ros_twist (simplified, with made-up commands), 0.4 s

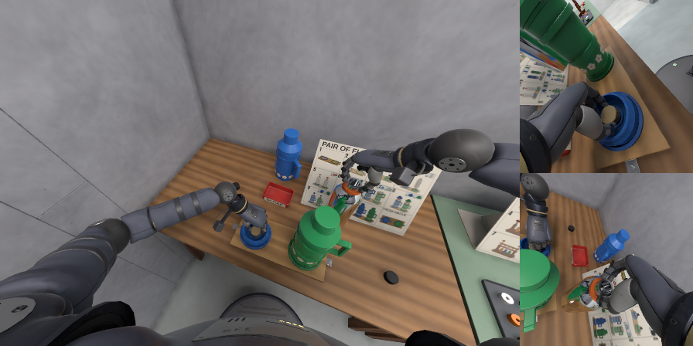R 449 -240 1091, 0 0 -100, 82 57 0, 35, tips 13 22 124, 24 70 125, 6 73 126, -10 42 56, -22 42 51. L 400 41 825, 0 0 -100, 21 98 0, 19, tips 15 -23 124, 15 -70 125, 6 -44 70, -10 -40 63, -21 -39 56. Base. Camera 129 5 1482, 65 5 -76, 7 -100 0

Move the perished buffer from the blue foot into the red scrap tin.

right_twist: {linear: {x: 0.000, y: 0.000, z: 0.000}, angular: {x: 0.00, y: 0.00, z: 0.00}}
right_gripper: {position: 0.020}
right_thumb: {thumb_x: 0.000, thumb_y: 0.000, thumb_z: 0.000}
right_index: {index_x: 0.000, index_y: 0.000, index_z: 0.000}
right_middle: {middle_x: 0.000, middle_y: 0.000, middle_z: 0.000}
right_ring: {ring_x: 0.000, ring_y: 0.000, ring_z: 0.000}
right_little: {little_x: 0.000, little_y: 0.000, little_z: 0.000}
left_twist: {linear: {x: 0.041, y: -0.015, z: 0.141}, angular: {x: 0.00, y: 0.00, z: 0.27}}
left_gripper: {position: 0.004}
left_thumb: {thumb_x: 0.000, thumb_y: 0.000, thumb_z: 0.000}
left_index: {index_x: 0.001, index_y: 0.003, index_z: -0.001}
left_middle: {middle_x: 0.000, middle_y: 0.000, middle_z: -0.007}
left_ring: {ring_x: 0.000, ring_y: 0.000, ring_z: -0.007}
left_little: {little_x: 0.000, little_y: -0.001, little_z: -0.007}
cmd_vel: {linear: {x: 0.000, y: 0.000}, angular: {z: 0.000}}
